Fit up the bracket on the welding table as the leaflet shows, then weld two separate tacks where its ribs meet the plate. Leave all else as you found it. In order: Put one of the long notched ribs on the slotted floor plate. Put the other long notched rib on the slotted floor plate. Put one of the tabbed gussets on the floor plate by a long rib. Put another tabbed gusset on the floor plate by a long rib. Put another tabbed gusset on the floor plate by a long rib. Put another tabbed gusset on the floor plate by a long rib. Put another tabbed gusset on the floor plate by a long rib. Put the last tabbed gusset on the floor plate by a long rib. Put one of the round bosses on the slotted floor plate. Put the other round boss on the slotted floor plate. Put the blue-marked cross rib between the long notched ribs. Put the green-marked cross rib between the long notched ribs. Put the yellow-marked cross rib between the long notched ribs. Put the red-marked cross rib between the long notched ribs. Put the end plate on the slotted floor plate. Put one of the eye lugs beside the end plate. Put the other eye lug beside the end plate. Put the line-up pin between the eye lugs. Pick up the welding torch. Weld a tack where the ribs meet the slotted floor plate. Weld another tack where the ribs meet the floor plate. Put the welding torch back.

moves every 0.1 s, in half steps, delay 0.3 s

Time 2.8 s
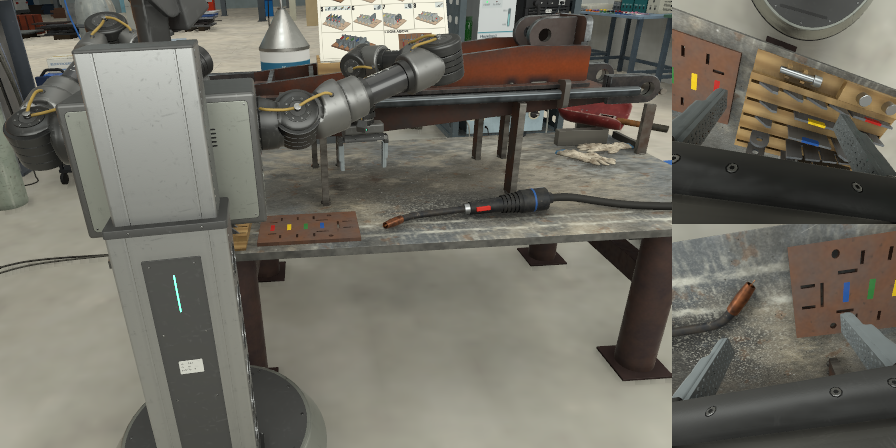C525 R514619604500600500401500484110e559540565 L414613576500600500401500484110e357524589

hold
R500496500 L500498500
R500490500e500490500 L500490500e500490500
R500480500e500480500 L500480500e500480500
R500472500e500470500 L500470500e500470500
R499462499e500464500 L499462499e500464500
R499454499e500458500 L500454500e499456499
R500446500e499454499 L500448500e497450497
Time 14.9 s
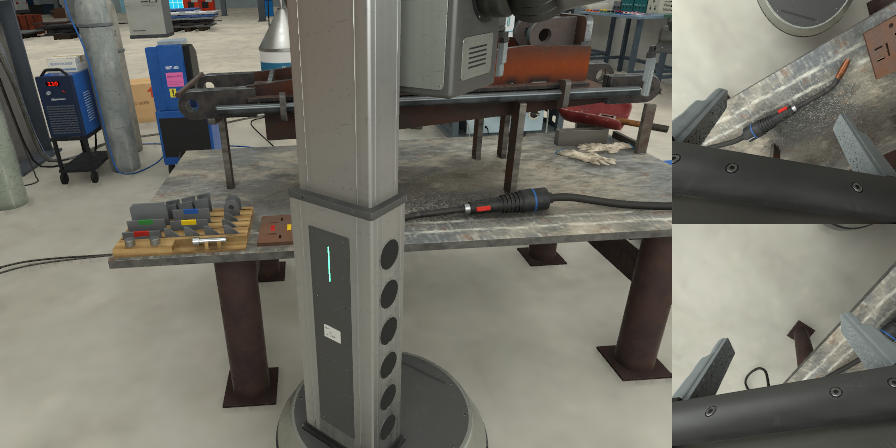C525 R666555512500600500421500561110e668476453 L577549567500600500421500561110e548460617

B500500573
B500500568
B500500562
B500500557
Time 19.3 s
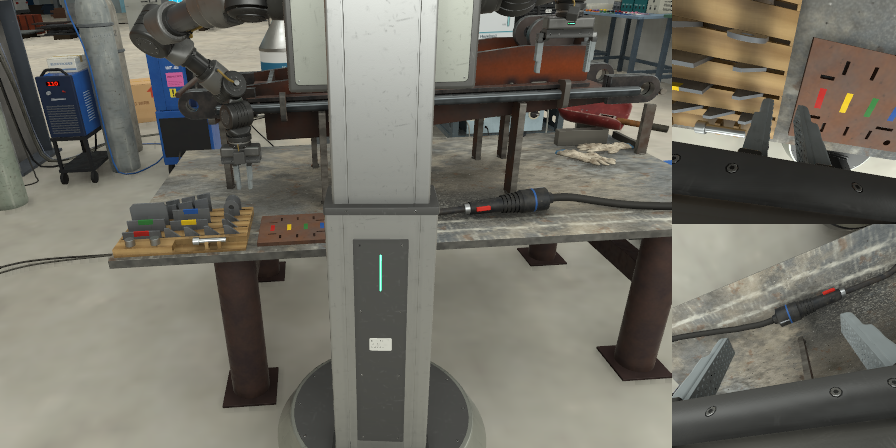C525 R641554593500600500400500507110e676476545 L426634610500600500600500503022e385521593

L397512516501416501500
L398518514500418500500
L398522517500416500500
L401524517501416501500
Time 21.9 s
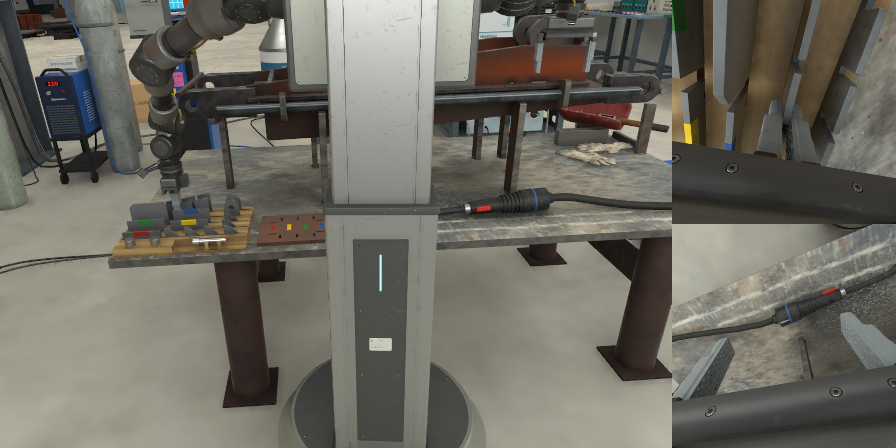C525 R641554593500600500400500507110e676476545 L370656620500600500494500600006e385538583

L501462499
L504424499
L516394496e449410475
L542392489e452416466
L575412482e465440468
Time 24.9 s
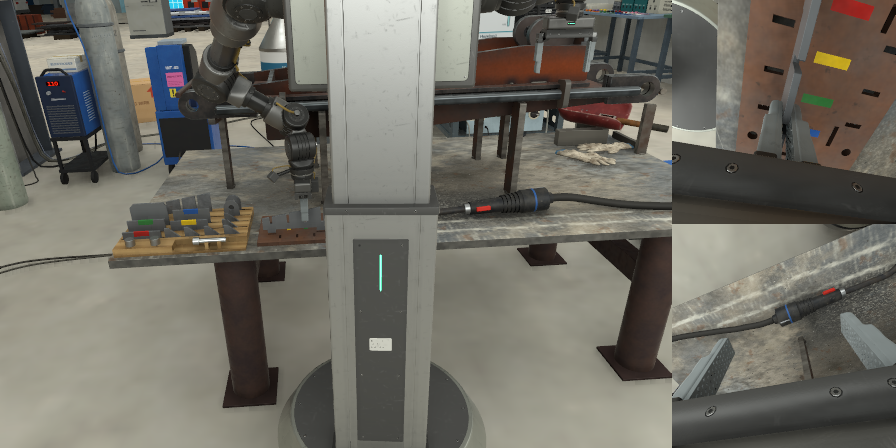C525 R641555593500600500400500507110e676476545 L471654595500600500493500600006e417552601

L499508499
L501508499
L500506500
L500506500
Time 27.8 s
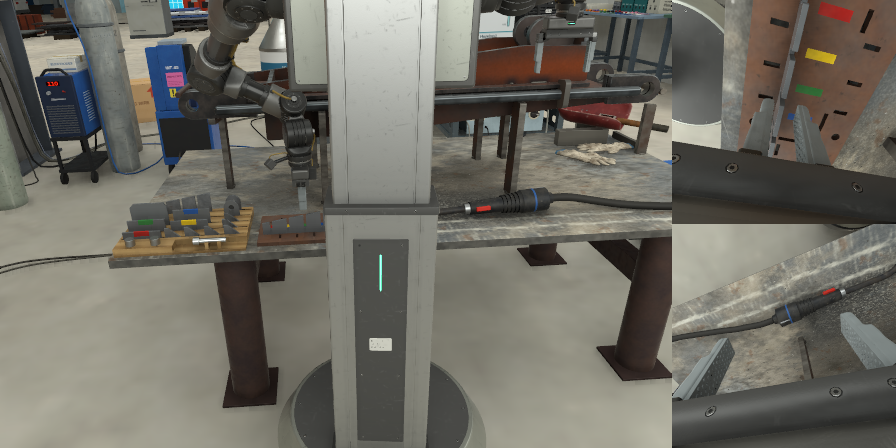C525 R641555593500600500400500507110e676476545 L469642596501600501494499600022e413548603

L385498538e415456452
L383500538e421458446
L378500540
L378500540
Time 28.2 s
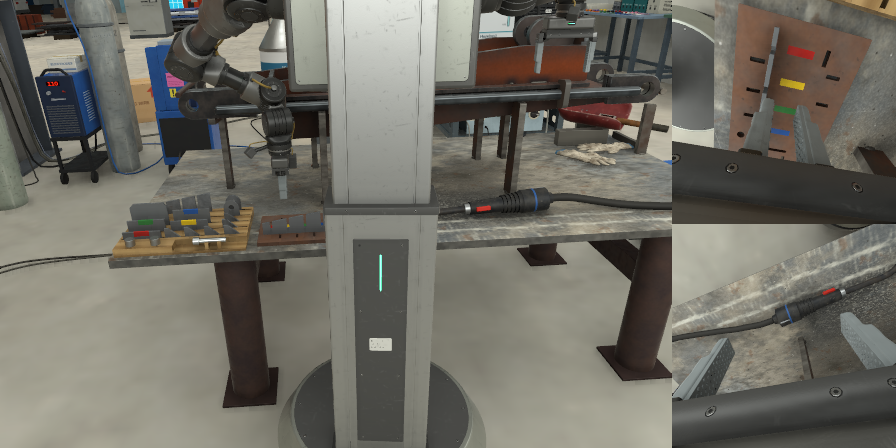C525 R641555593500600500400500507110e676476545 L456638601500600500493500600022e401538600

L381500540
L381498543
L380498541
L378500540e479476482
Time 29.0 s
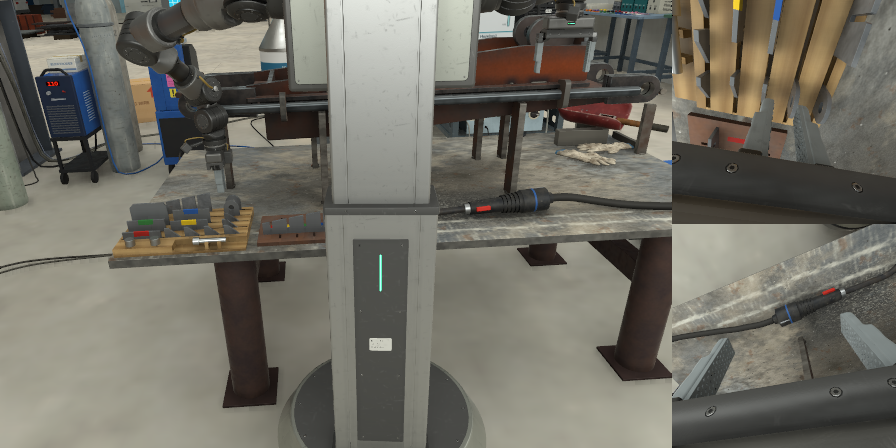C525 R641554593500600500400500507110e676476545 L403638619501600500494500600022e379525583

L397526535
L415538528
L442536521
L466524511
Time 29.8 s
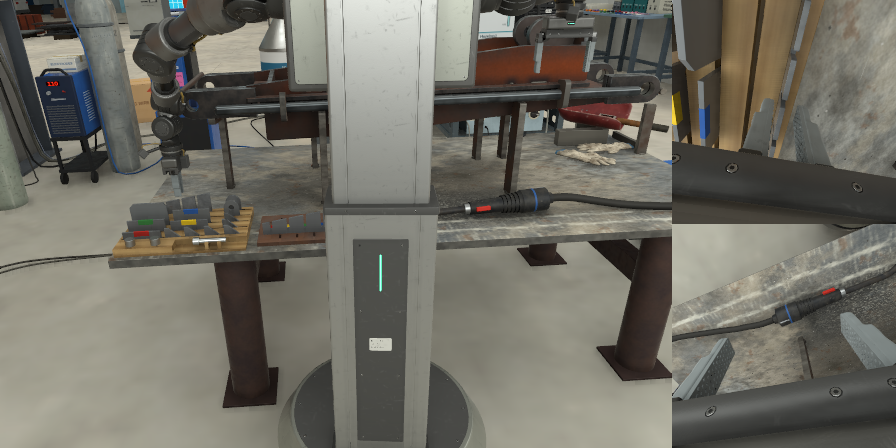C525 R641554593500600500400500507110e676476545 L369645631500600500494500600022e386532589

L501512499
L501526499
L503540500
L501542499
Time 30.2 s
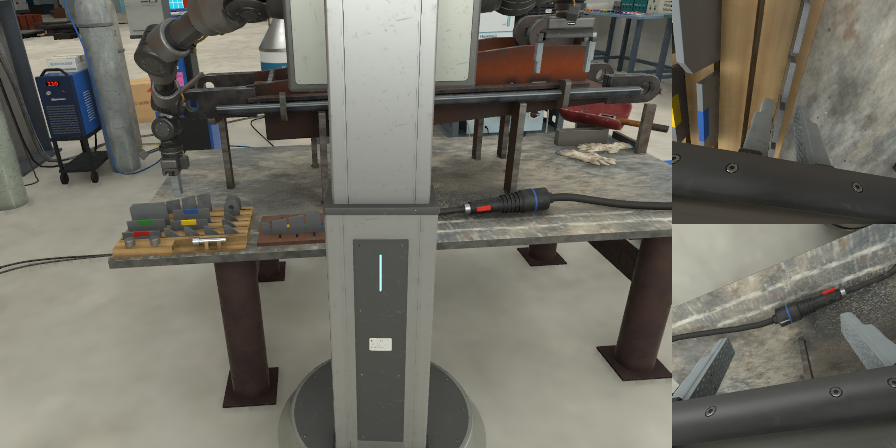C525 R641554593500600500400500507110e676476545 L369646631500600500494500600022e387533589

L503538500
L500528500500500500478
L500516500
L499508501
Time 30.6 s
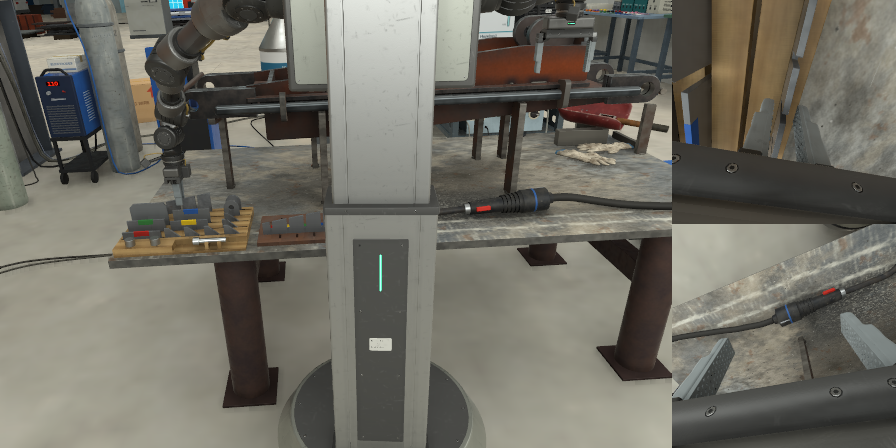C525 R641554593500600500400500507110e676476545 L369652631500600500494500600022e392539591

hold
hold
hold
hold
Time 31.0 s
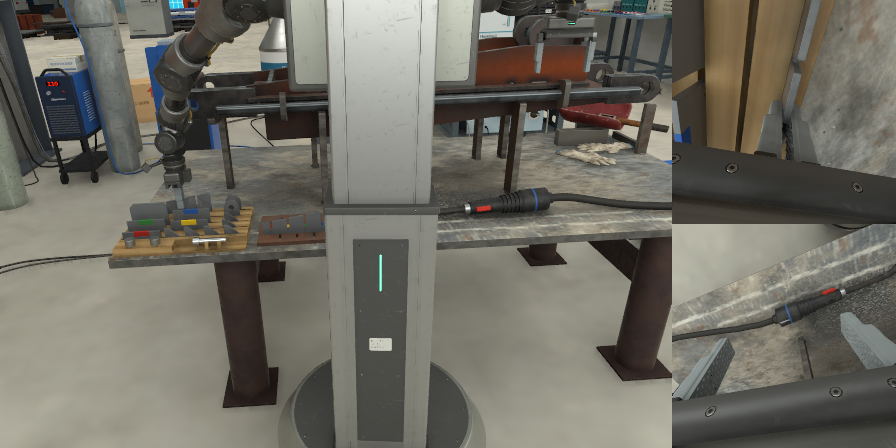C525 R641555593500600500400500507110e676476545 L369656631500600500494500600006e396544592

hold
L500486500
L501464499
L504426499
L517394497e425400470
L547398493e436408468
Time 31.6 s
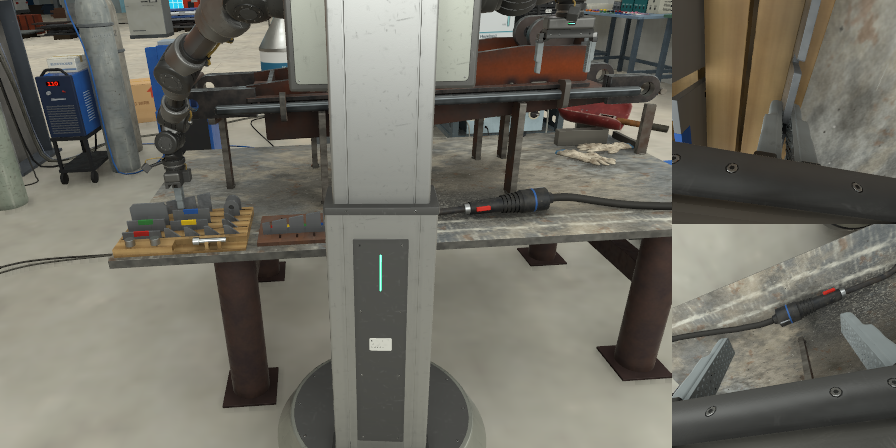C525 R641555593500600500400500507110e676476545 L369656630500600499494501600006e395543592

L578424487e456436473
L607460486e479470484
L623482484e494486497
L631494481e508502511
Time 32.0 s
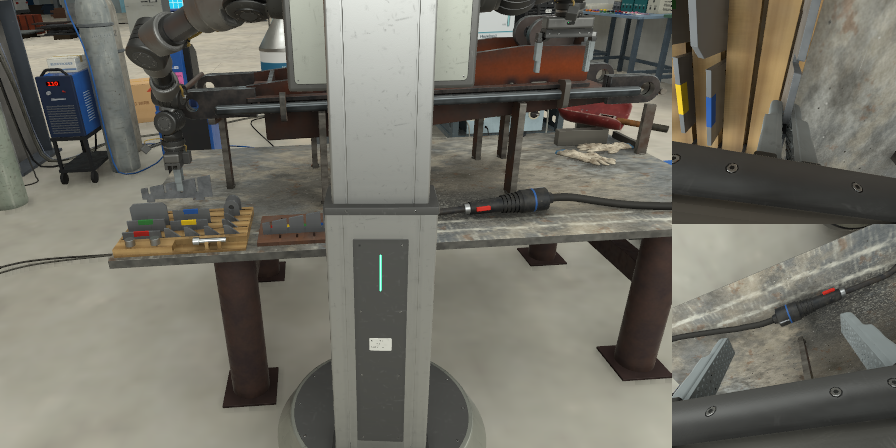C525 R641554593500600500400500507110e676476545 L371641630499600500493500600006e382526586

L634496481e517512520
L634496481e527518530
L636498480e535520538
L633500480e544524544
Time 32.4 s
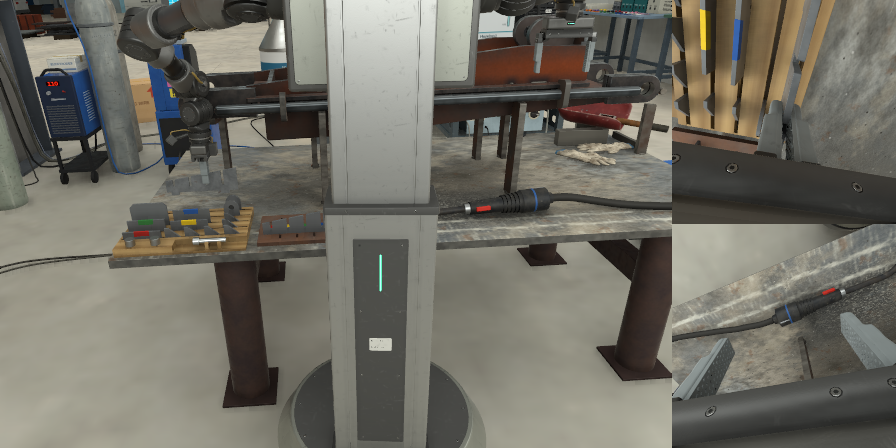C525 R641554593500600500400500507110e676476545 L396634626499600500493500600006e380522585

L631508481e554532548
L627524480e567542549
L624536483e576550548
L624546480e586558544
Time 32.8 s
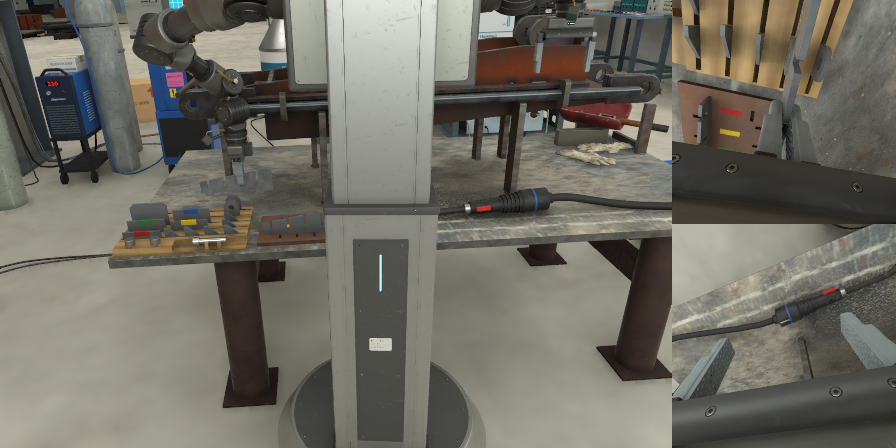C525 R641554593500600500400500507110e676476545 L424634622499600500493500600006e387527592

L619546483e589558538
L603548484e585554528
L585546489e574548517
L551538491e550534507
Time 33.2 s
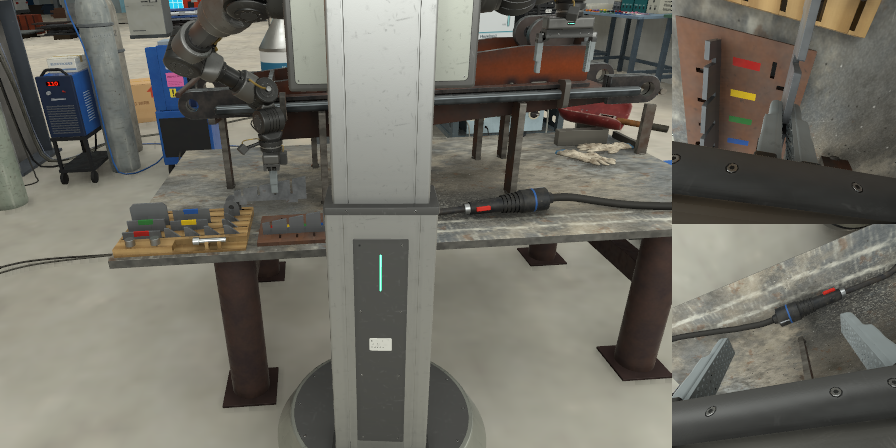C525 R641555593500600500400500507110e676476545 L450642619500600500493500600006e402537602

L525526494e528522500
L507512499e510510499
Le503502500
hold
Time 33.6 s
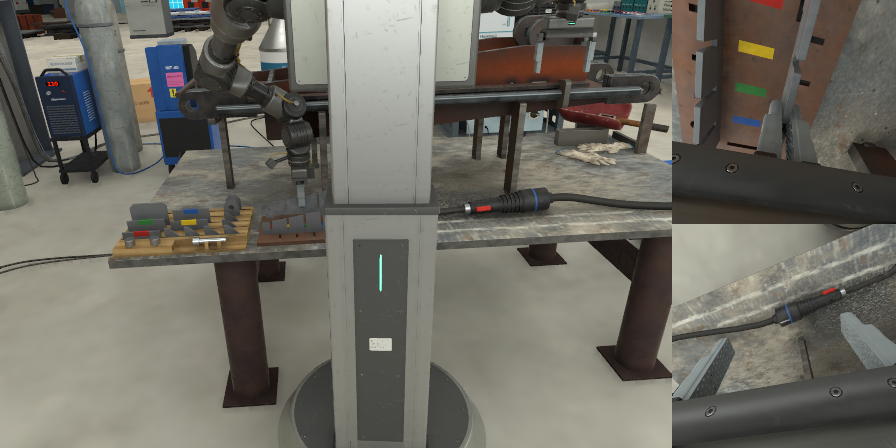C525 R641555593500600500400500507110e676476545 L468652616500600499494501600006e418547606

hold
hold
hold
L501500499
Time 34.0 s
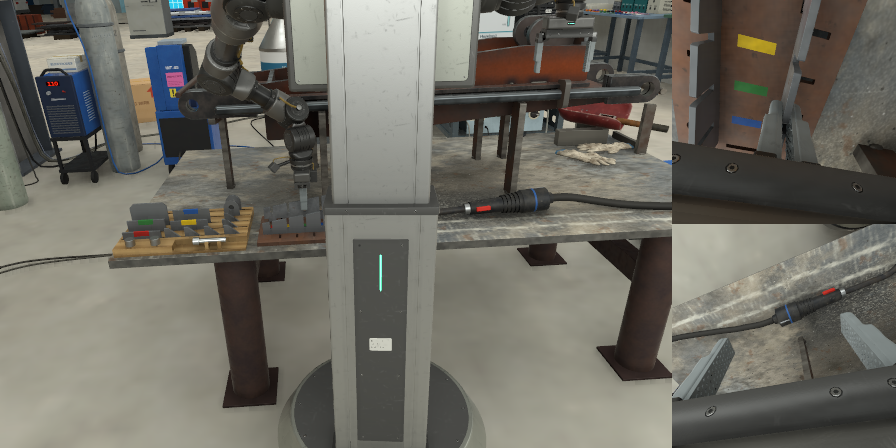C525 R641554593500600500400500507110e676476545 L469654616500600500494500600006e419548606

L501502499
L501504499
L500506500
L500508500
L500508500
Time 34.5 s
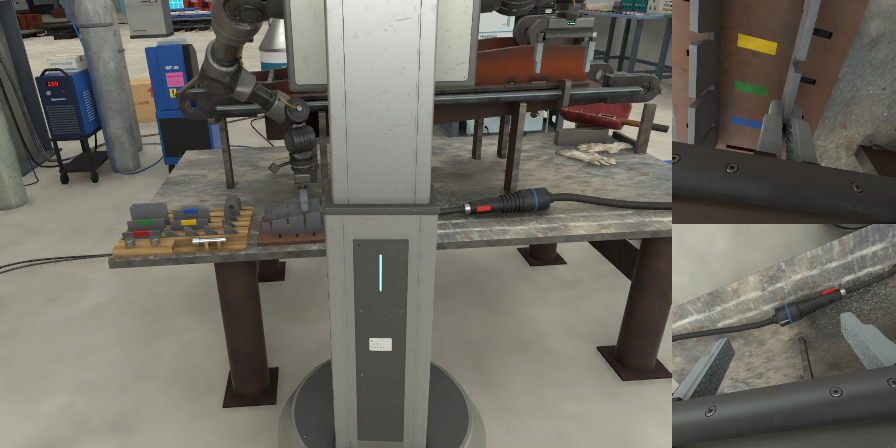C525 R641555593500600500400500507110e676476545 L469655616500600500494500600006e419549605

L500508500
L500506500
hold
hold
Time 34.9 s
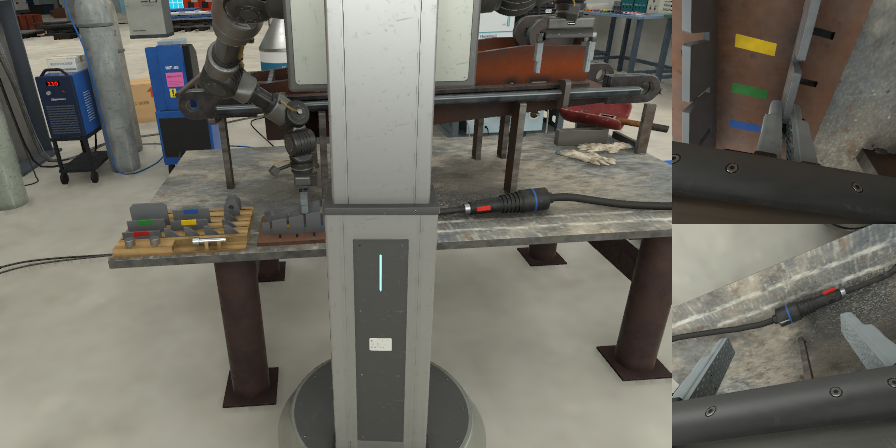C525 R641555593500600500400500507110e676476545 L469657616500600500494500600006e420550605

L499500499
hold
hold
L500496500
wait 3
L500500500500500500516
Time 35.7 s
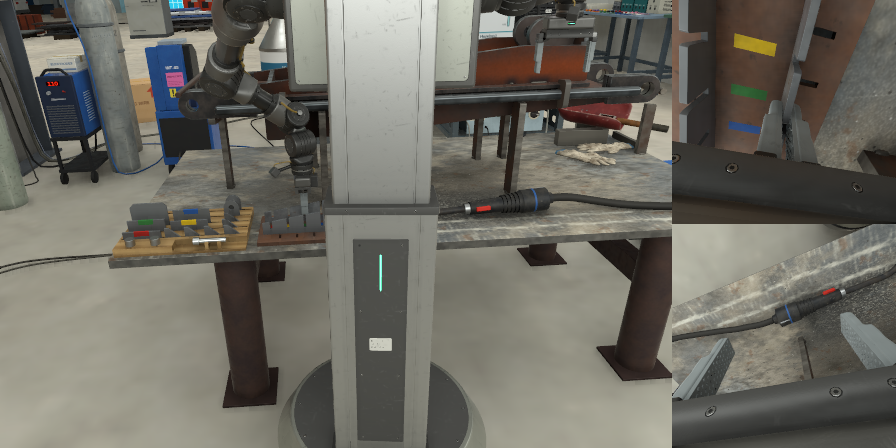C525 R641555593500600500400500507110e676476545 L469658616500600500494500600006e420551605

hold
hold
hold
L500494500
L500478500
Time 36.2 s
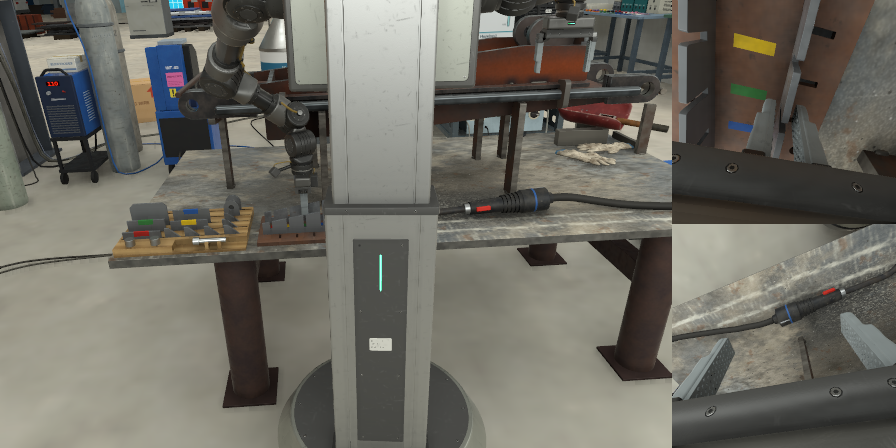C525 R641554593500600500400500507110e676476545 L469658616500600500494500600022e420551605

L499456499503500500500
L499426499
L492416500
L472432500
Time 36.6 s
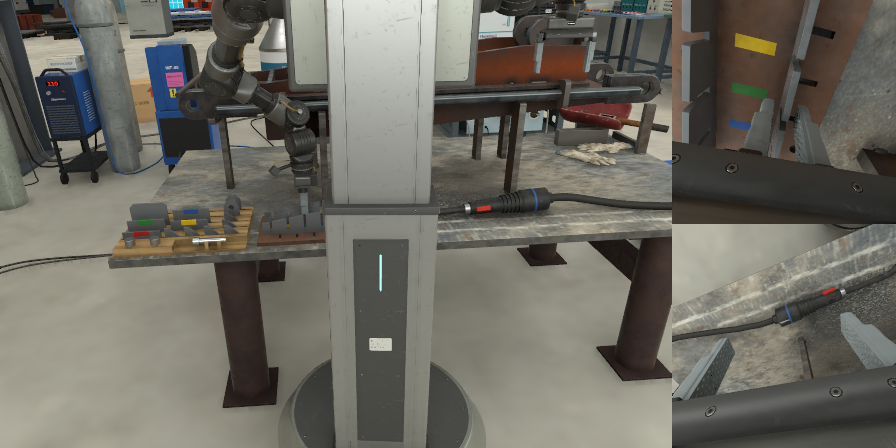C525 R641555593500600500400500507110e676476545 L469657616500600499494501600022e420550605

L445462496
L412492492e431470470
L388514490
L377524490
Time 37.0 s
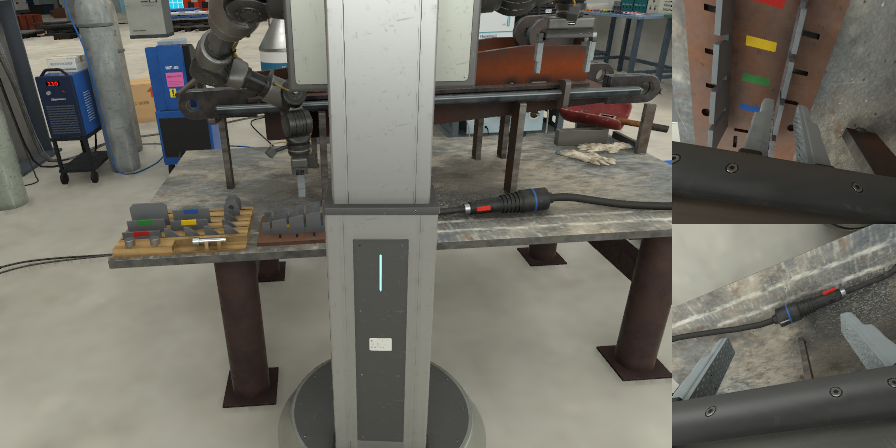C525 R641555593500600500400500507110e676476545 L467641616500600501494499600022e413542606

L373526489
L373526489
L377524490500500500500
L385524490
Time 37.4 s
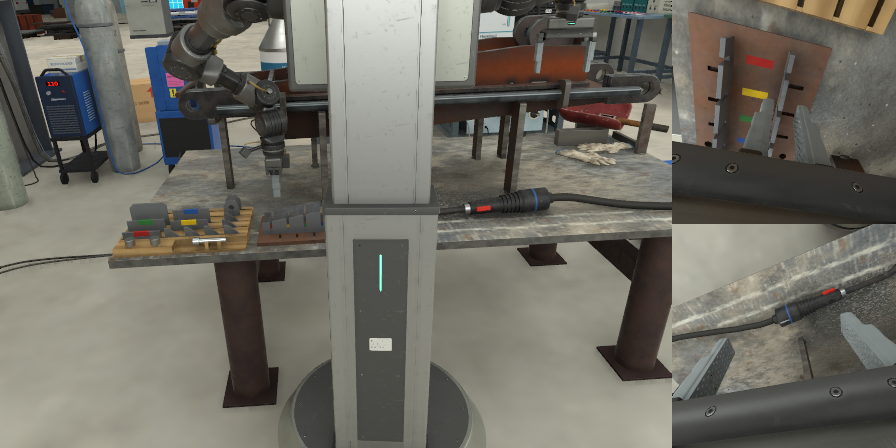C525 R641554593500600500400500507110e676476545 L446642614500600501494499600022e398537598

L405524493e470488468
L435522494
L462516499500500500500
L484508499
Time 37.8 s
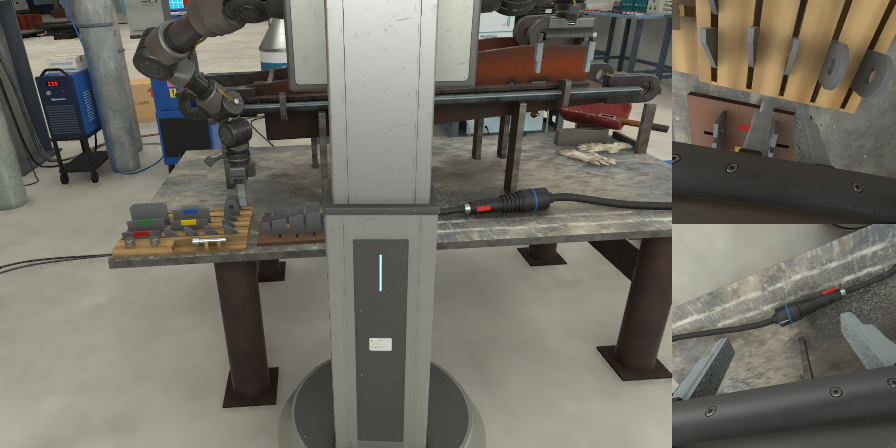C525 R641554593500600500400500507110e676476545 L421647612500600500494500600022e385534586

L496502499
hold
L500500500
hold
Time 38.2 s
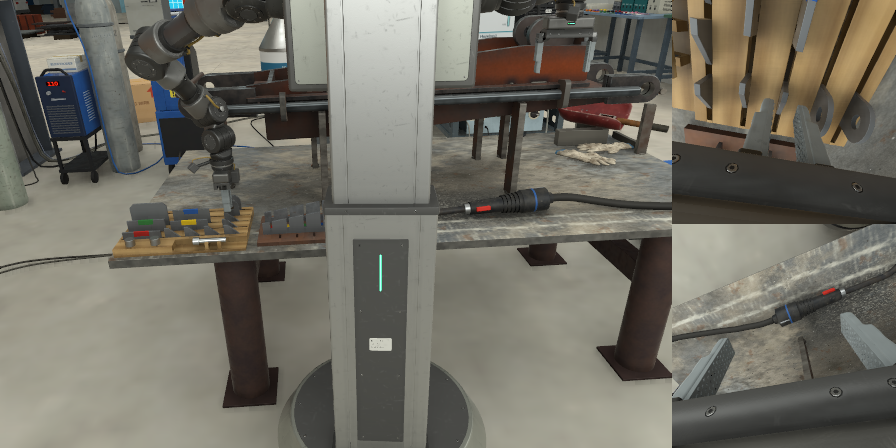C525 R641555593500600500400500507110e676476545 L411651612500600500494500600022e383533583

L501508501
L503518500
L501528499
L500532497
L499530499500498500500
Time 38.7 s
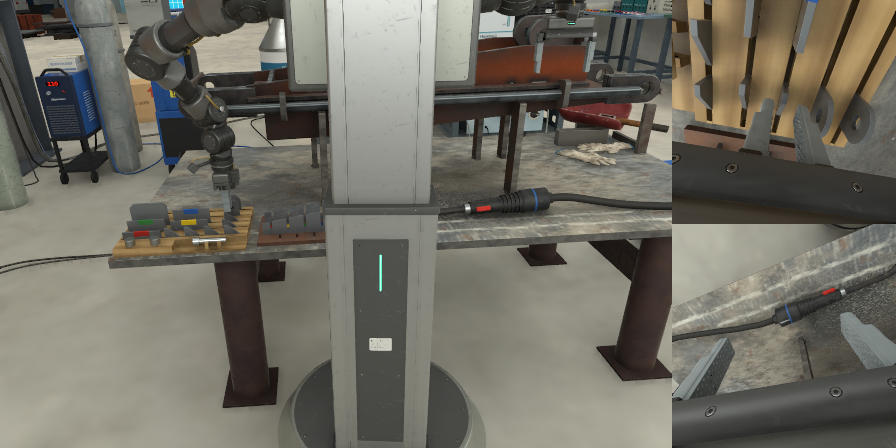C525 R641554593500600500400500507110e676476545 L411651612500600500494500600022e383534583

L500524500500498500478
L500514500
L500506500
hold
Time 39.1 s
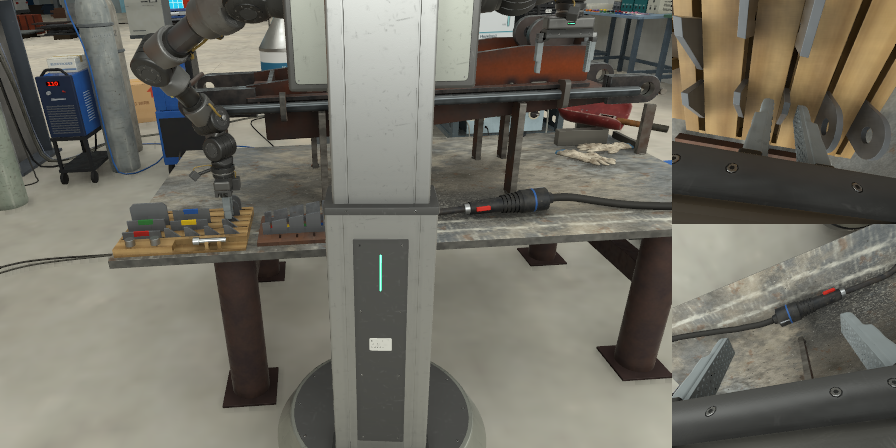C525 R641554593500600500400500507110e676476545 L411658611500600500493500600022e386538584

L500502500
hold
hold
hold
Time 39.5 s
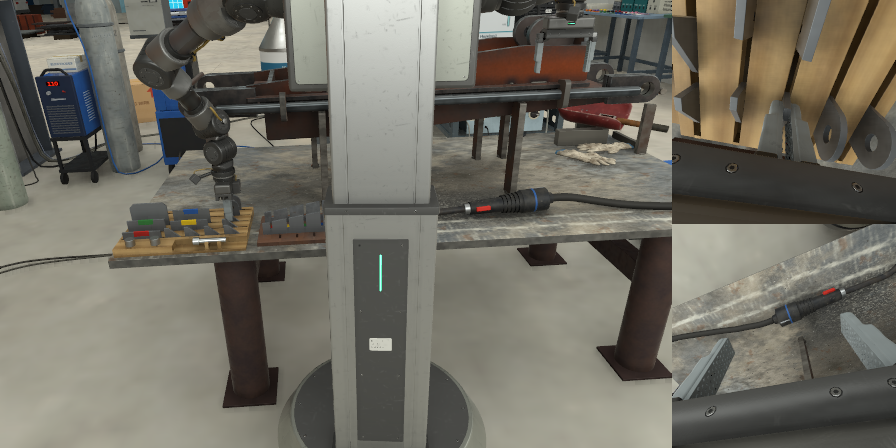C525 R641555593500600500400500507110e676476545 L411659611500600500493500600005e387539584

hold
L500484500
L501462501
L504426501500498500500
L510400501500494500500
L525402503500482500500e477446500
L544420507499468501500
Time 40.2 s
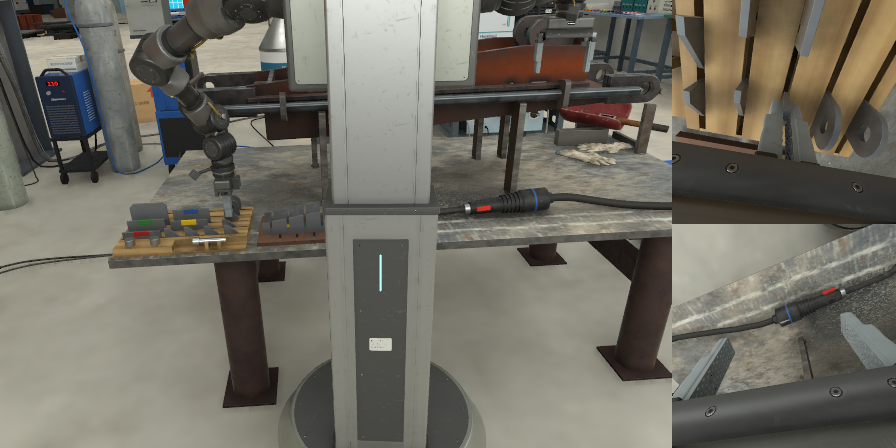C525 R641555593500600500400500507110e676476545 L411654611500600500493500600005e385537584

L564452513499454501500
L578480515499446499500
L583496515499440499500
L585498514500440500500
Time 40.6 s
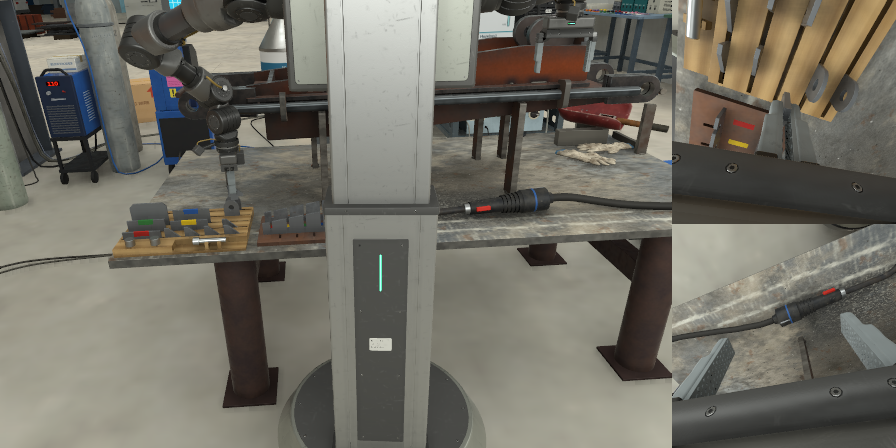C525 R641554593500600500400500507110e676476545 L418636612500600500477499597005e380527583

L585498514500440500500
L583500513500442500500
L583500513500442500500e557524545
L582500514500440500500
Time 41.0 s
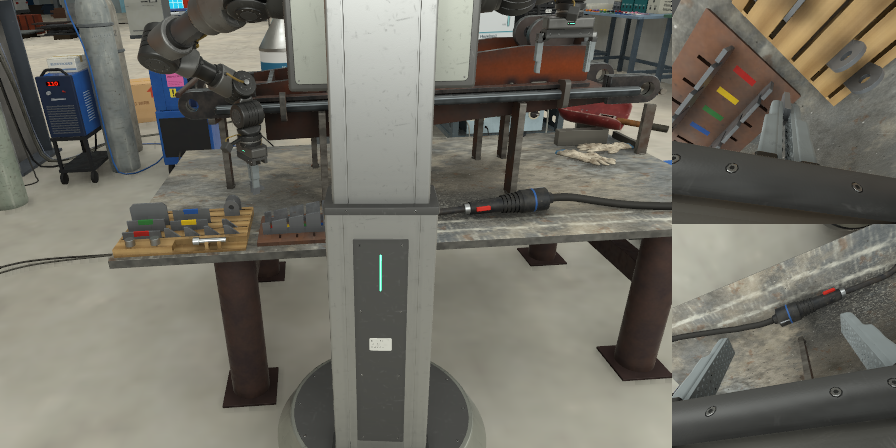C525 R641554593500600500400500507110e676476545 L435635615500600500439500579005e388531591

L583500515500440500500
L585500514500440500500
L583500513500442500500
L578500513500444500500
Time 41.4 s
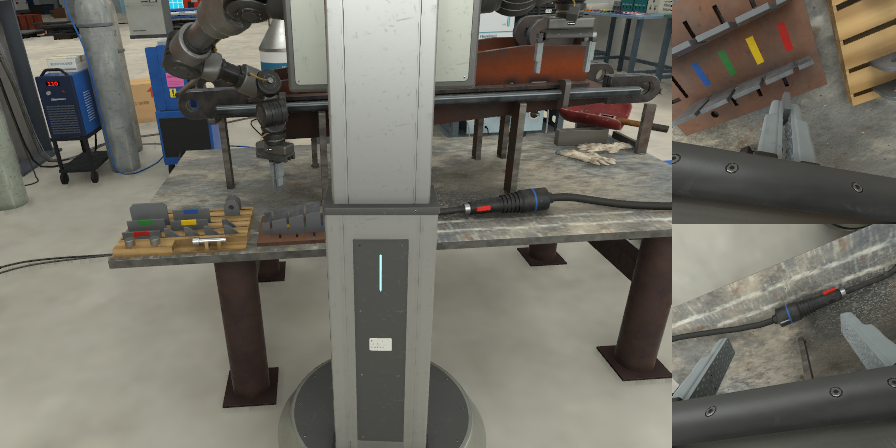C525 R641555593500600500400500507110e676476545 L452635618500600500412500547005e399537599

L566508513500452500500
L551520508500462500500
L531548506501476499500
L516572501501488499500e527536490
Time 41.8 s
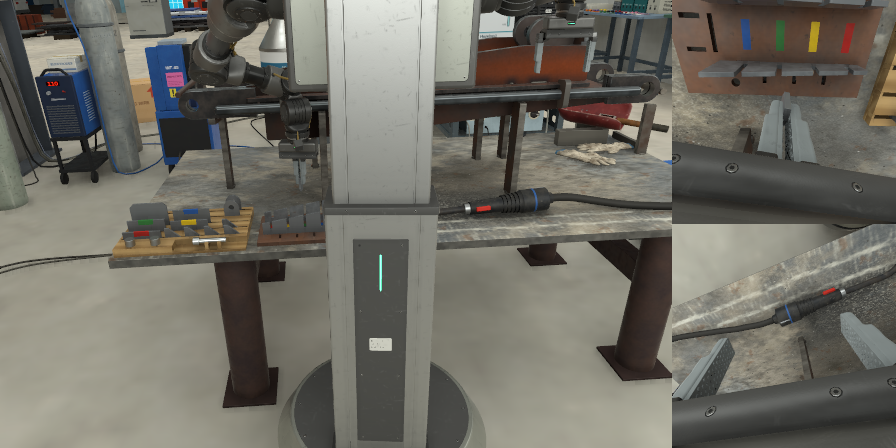C525 R641554593500600500400500507110e676476545 L469635621500600500400500509005e413542606

L504584499e524538484
L500576497e520534483
L499558493
L497536494
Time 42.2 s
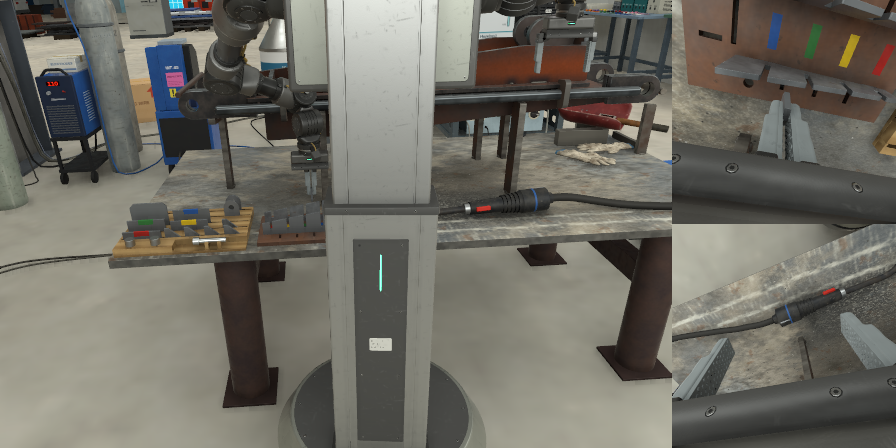C525 R641555593500600500400500507110e676476545 L475644622500600500400500493005e421549606

L499518496
hold
hold
hold
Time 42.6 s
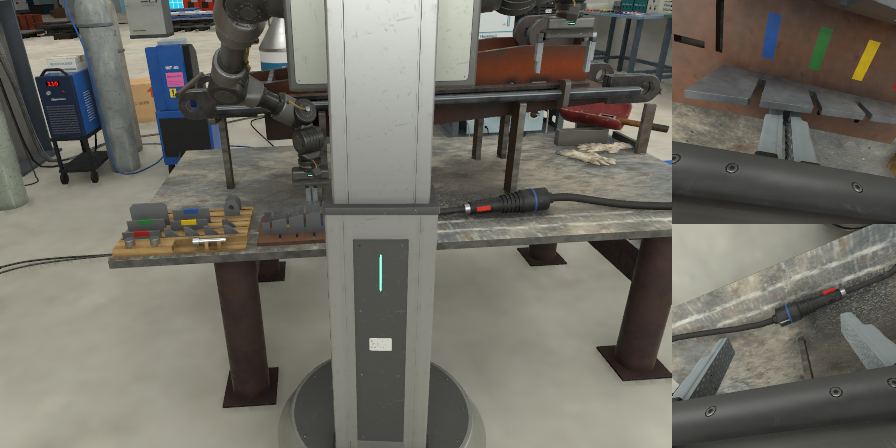C525 R641555593500600500400500507110e676476545 L475657621500600500400500493005e425555603

L500500500
L503502500
L503506500499500501500
L501508499
L500510500
L500510500
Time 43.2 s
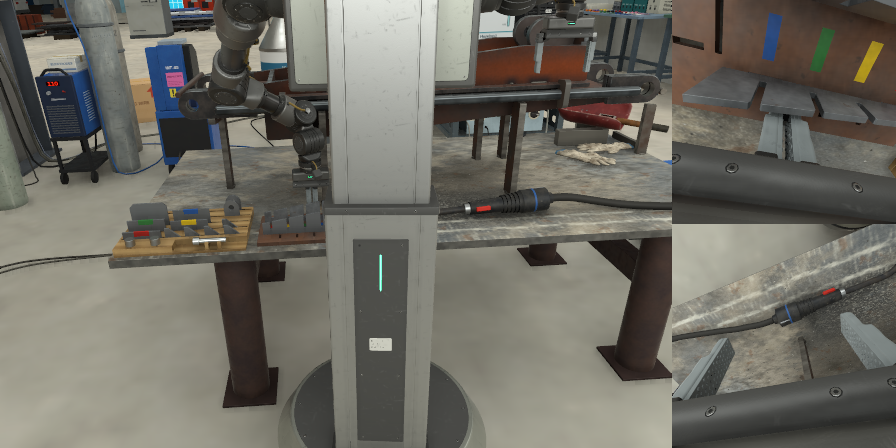C525 R641554593500600500400500507110e676476545 L475658621500600500400500493005e425555603

L500510500
L500510500
hold
L500504500
